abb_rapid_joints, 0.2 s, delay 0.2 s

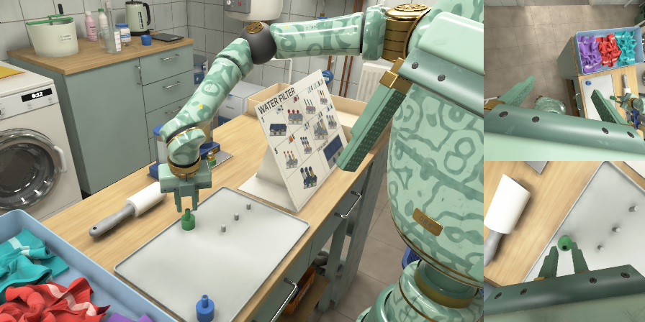R joints 86 44 -113 78 -121 83 -63, 497 -351 71, -5 -18 -98, -98 20 1, 25. L joints 123 46 -93 113 127 -103 109, 466 177 442, 41 -7 -91, 13 -98 13, 110. Torso joints 418. Base. Camera 670 315 598, -37 -78 -51, -91 41 3
T_ROB_R: MoveAbsJ [85.8,43.6,-112.7,78.4,-121.5,82.9,-63.1], vmax, fine, tool0;
T_ROB_R: g_MoveTo 25.3;
T_ROB_L: MoveAbsJ [123.4,45.8,-93.0,112.8,127.4,-103.2,108.9], vmax, fine, tool0;
T_ROB_L: g_MoveTo 110.0;
Set_torso [418.4];
Set_base [0.0,0.0,0.0];

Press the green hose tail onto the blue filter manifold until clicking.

T_ROB_R: MoveAbsJ [82.7,42.2,-112.3,75.7,-121.6,80.1,-62.4], vmax, fine, tool0;
